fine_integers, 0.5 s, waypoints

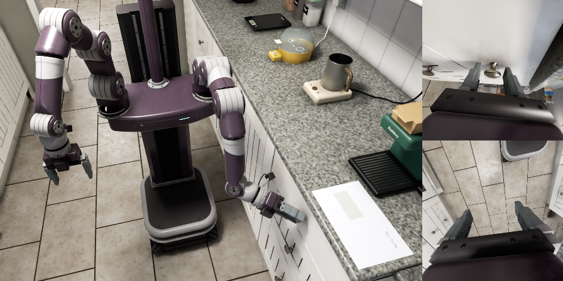R 347 -332 170, -1 0 -100, 0 100 0, 94. L 612 349 63, 57 77 -30, 47 0 89, 50. Camera 1073 -44 942, -70 17 -70, 24 97 -1
34705,-33249,17030,22,-31361,77,9400,61154,34854,6347,11810,21096,17577,4971

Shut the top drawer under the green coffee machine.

34663,-33231,17050,12,-31363,75,9400,60780,34063,6514,11856,21187,17595,5678
